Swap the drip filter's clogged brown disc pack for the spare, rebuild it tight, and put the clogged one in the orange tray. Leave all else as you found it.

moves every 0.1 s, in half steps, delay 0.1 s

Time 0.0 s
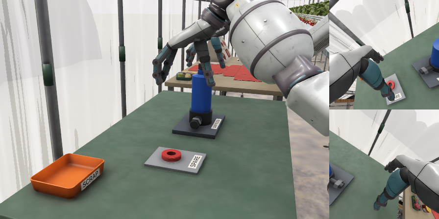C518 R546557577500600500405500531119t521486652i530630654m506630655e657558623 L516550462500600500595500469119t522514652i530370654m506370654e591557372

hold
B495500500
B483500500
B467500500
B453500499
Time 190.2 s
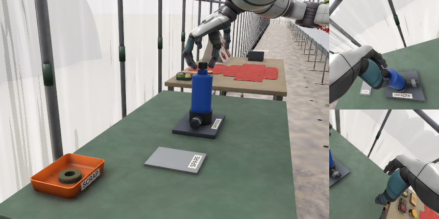C518 R555539591500600500401500515094t522500653i530615655m505615655e680509643 L535548518501600501600499505039t522472653i534412655m509412655e570477404

L500500502496388501500e507440632
L500496502494388501500e523416632
L500492502496388501500e527428623
L502494502496390501500i500501500m500501500e524456607
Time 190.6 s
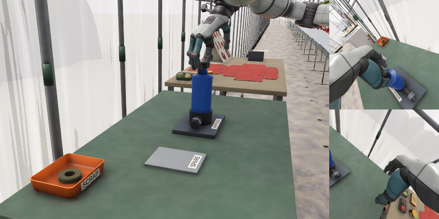C518 R555539591500600500401500515094t522500653i530615655m505615655e680509643 L535548518500600501557499582039t522472653i534412655m509412655e570467429

L500496500496408501500t499496500i500504500m500505500e517478578
L498498500498432498500t499493500i500508500m500508500
L500498500498460498500t500490500i500510500m500510500
Lt500491500i500505500m500506500
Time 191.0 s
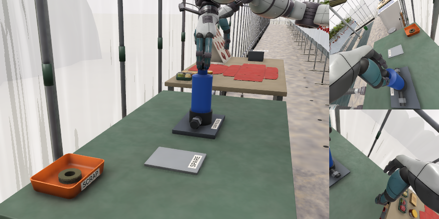C518 R555540591500600500401500515094t522500653i530615655m505615655e680509643 L534548518500600500500500600029t521468653i534418655m509418655e574462445

L502498500t500502500i500505500m500501500
Lt501493498i499503499m500504498
Lt502482495i499507498m499509496
L500500500500512500500t502473491i498510496m499513494
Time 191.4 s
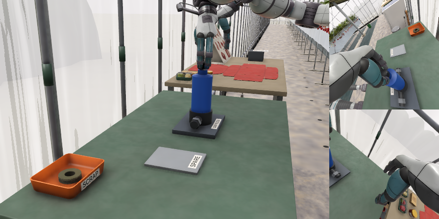C518 R555539591500600500401500515094t522500653i530615655m505615655e680509643 L535548518500600499497501600025t522467653i533422655m509421655e573463446

L500498500500526500500t501479494i499507497m499509496
L502498498502556500500t501479494i499508497m500510496e506476470
L502498498502588500500t501477493i499509497m500511496
L501498496500606500500t502475492i498511497m500512495e507470429
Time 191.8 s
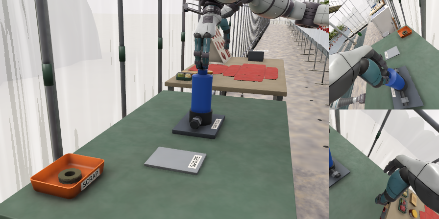C518 R555540591500600500401500515094t522500653i530615655m505615655e680509643 L535548518500600500527500596022t522465653i534423654m509421654e574461444

L499498496500610500500t501474492e507472414
L499500496502610500500m499512495e498500392
L499500496502612500500t501474491e492526375
L499500494502612500500
